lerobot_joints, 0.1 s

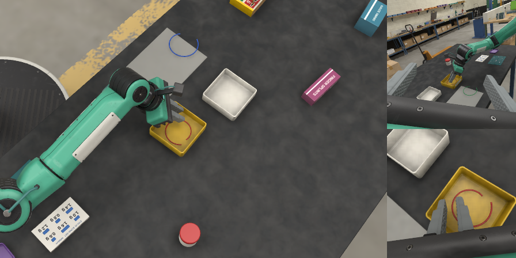R joints 38 41 -47 109 -149 75 42, 650 -220 46, 59 8 -80, 14 -99 0, 16. L joints 37 22 3 102 109 -91 116, 572 195 347, 2 -100 -7, -92 0 -39, 110. Torso joints 636. Camera 575 -796 1235, 9 41 -91, 100 1 10
{"right_j1.pos": 38.0, "right_j2.pos": 40.8, "right_j3.pos": -46.9, "right_j4.pos": 108.9, "right_j5.pos": -148.6, "right_j6.pos": 75.3, "right_j7.pos": 41.5, "right_grip.pos": 14, "left_j1.pos": 37.2, "left_j2.pos": 22.4, "left_j3.pos": 3.5, "left_j4.pos": 102.1, "left_j5.pos": 109.0, "left_j6.pos": -90.7, "left_j7.pos": 116.4, "left_grip.pos": 100, "t1.pos": 635.9}

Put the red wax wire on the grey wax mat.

{"right_j1.pos": 36.7, "right_j2.pos": 40.5, "right_j3.pos": -47.4, "right_j4.pos": 107.7, "right_j5.pos": -149.9, "right_j6.pos": 73.4, "right_j7.pos": 41.5, "right_grip.pos": 14, "left_j1.pos": 37.2, "left_j2.pos": 22.4, "left_j3.pos": 3.5, "left_j4.pos": 102.1, "left_j5.pos": 109.0, "left_j6.pos": -90.7, "left_j7.pos": 116.4, "left_grip.pos": 100, "t1.pos": 635.9}
